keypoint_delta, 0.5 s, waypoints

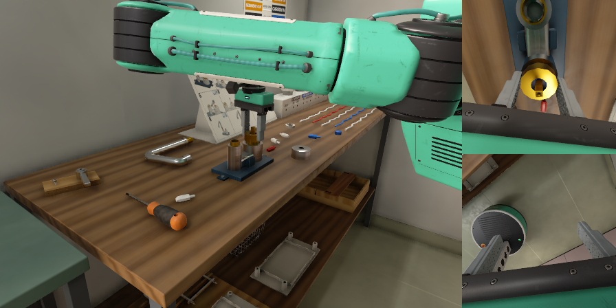R 745 25 1118, 0 100 0, 87 0 49, 110. L 65 262 832, 2 100 1, -64 1 77, 50. Base. Camera 351, 0 36 93, 100 -1 0

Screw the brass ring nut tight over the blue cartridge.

R500500500500500499500499499 L501501499525499505469500497 B500500500
